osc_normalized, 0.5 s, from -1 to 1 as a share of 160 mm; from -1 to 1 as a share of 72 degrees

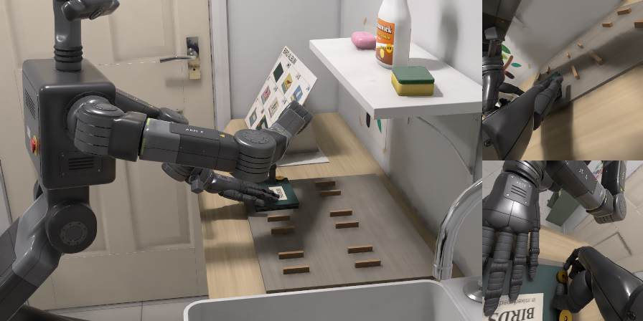R 482 -74 803, -1 1 -100, -71 70 1, 18, tips 17 24 106, 17 70 108, 7 43 74, -10 40 66, -21 39 60. L 383 -178 768, 21 -5 -98, -95 20 -22, 30, tips 56 -104 74, 27 -144 97, 4 -154 101, -18 -145 97, -40 -123 85. Base. Camera -217 -1505 1560, 38 83 -40, 90 -43 -3

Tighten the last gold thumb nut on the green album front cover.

[0.000, 0.000, -0.006, -0.001, -0.003, -0.077, 0.72, 0.001, 0.002, 0.001, 0.011, -0.054, 0.001, 0.000, 0.000, 0.000, 0.000, 0.000, 0.000, 0.000, 0.000, 0.000, 0.000, 0.000, 0.000, 0.000, 0.000, 0.000, 0.70, 0.000, 0.000, 0.000, 0.000, 0.000, 0.000, 0.004, 0.006, -0.001, 0.000, 0.000, 0.000, 0.000, 0.000, 0.000, 0.000, 0.000, 0.000]
